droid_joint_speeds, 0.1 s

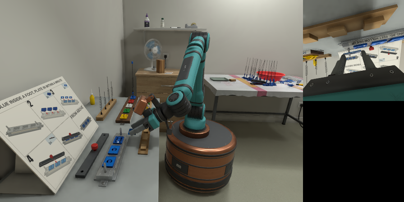R joints -69 20 100 -67 60 107, 518 683 66, 84 -4 -54, 4 100 -2, 47. Base. Camera 445 1354 434, -1 -94 -33, -100 0 1

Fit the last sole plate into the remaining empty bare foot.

[0.10, 0.15, -0.23, 0.00, -0.06, -0.05, 0.60, 0.000, 0.000, 0.00]
